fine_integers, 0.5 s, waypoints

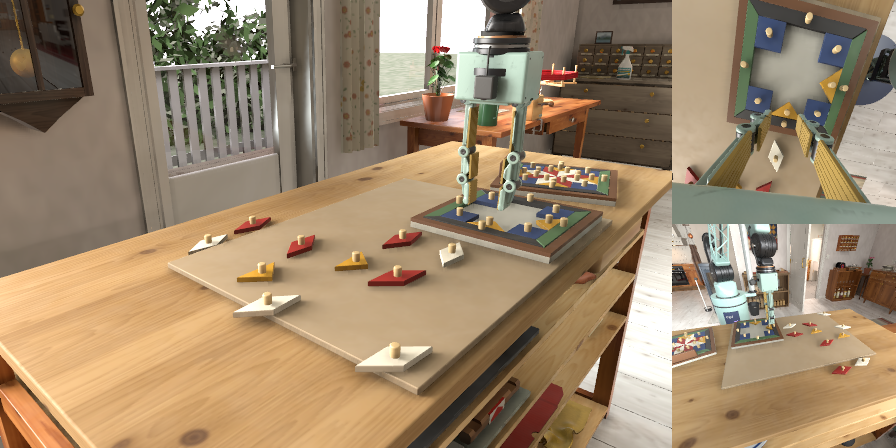R 547 278 924, 0 0 -100, -100 -7 0, 51. Camera 152 1123 1198, 63 -70 -35, -75 -67 -2
54651,27798,92413,-22980,21352,14,5093

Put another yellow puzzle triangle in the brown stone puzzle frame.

58717,38218,93011,-28638,12915,-32,5590
